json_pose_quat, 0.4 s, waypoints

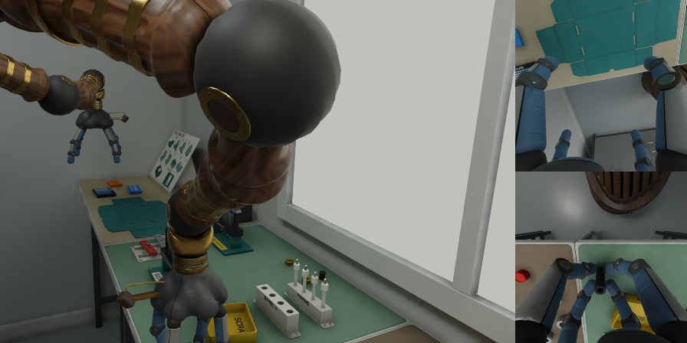R 290 -416 30, 0 0 -100, 98 20 0, 31, tips 0 -25 178, 25 0 178, 0 26 179, -25 0 179. L 823 446 240, 0 0 -100, 0 -100 0, 195, tips 0 110 179, 110 0 179, 0 -110 179, -110 0 179. Camera -233 -817 520, 87 46 -20, 47 -88 4
{"right": {"position": [0.290, -0.416, 0.030], "rotation": [0.001, -0.634, -0.773, -0.001], "gripper": 0.031, "thumb": [0.000, -0.025, 0.178], "index": [0.025, 0.000, 0.178], "middle": [0.000, 0.026, 0.179], "ring": [-0.025, 0.000, 0.179]}, "left": {"position": [0.823, 0.446, 0.240], "rotation": [0.001, -1.000, 0.000, 0.001], "gripper": 0.195, "thumb": [0.000, 0.110, 0.179], "index": [0.110, 0.000, 0.179], "middle": [0.000, -0.110, 0.179], "ring": [-0.110, 0.000, 0.179]}}

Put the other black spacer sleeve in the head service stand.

{"right": {"position": [0.289, -0.416, 0.030], "rotation": [0.001, -0.635, -0.773, -0.001], "gripper": 0.024, "thumb": [0.000, -0.021, 0.179], "index": [0.021, 0.000, 0.179], "middle": [0.000, 0.021, 0.179], "ring": [-0.021, 0.000, 0.180]}, "left": {"rotation": [0.000, -1.000, 0.000, 0.000]}}
